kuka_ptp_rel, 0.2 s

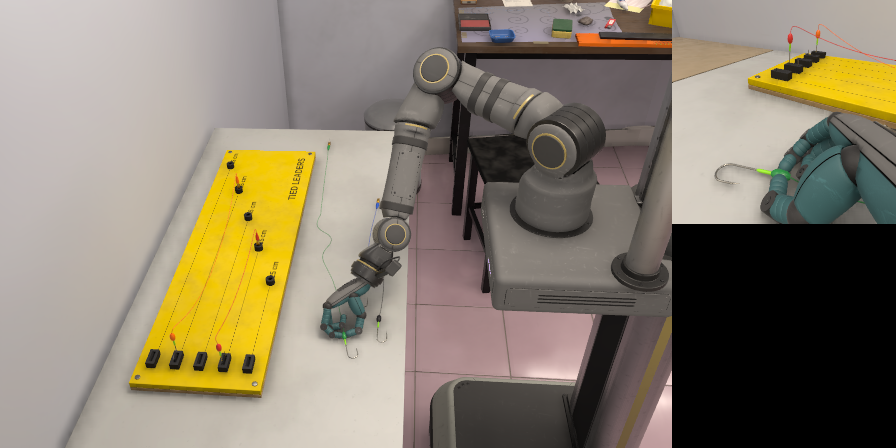R joints 41 75 45 119 -33 -21 8, 435 200 -2, -12 68 -72, 99 17 0, 0, tips 15 30 89, 16 47 90, 5 37 59. Torso joints 590. Base. Camera 333 1019 935, 10 -77 -63, -99 -10 -4

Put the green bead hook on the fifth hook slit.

PTP_REL {A1 0.03, A2 -1.07, A3 0.41, A4 0.67, A5 0.65, A6 0.08, A7 0.19}
GRIP(0.3)
SET_middle({middle_x 0.0, middle_y 0.0, middle_z -1.2})
